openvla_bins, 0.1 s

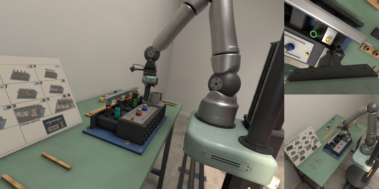R 22 19 732, -12 96 25, -17 -27 95, 9. Base. Camera 311, 12 -96 -26

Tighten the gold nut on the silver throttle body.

128 128 128 126 146 133 0 128 128 128
